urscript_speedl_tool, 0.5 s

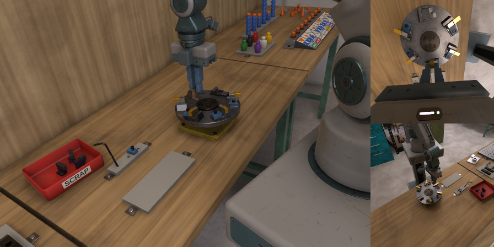R -6 367 737, 0 100 -2, 81 -1 -58, 10. Base. Camera 525, -5 55 83, 100 10 0

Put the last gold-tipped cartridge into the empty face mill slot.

speedl(in_tool([0.219, -0.017, 0.008, 0.01, 0.00, -0.05]), a=5)
rq_move(255)
set_base([0.000, 0.000, 0.000])
